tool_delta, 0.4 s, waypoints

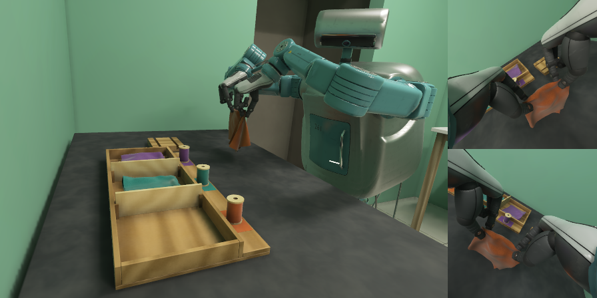R 34 131 959, 10 96 -25, -92 -1 -39, 0, tips 15 30 124, 18 45 123, 7 44 66. L 65 131 880, -9 97 24, 94 0 33, 1, tips 15 -28 124, 18 -44 123, 7 -44 66. Base. Camera 1087, 2 28 96, 100 -7 0

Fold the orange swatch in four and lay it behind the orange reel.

R530575478490500496500t500505499i500497499m500501498 L481427464511500502499t500497500i500501500m500500499 B499500500
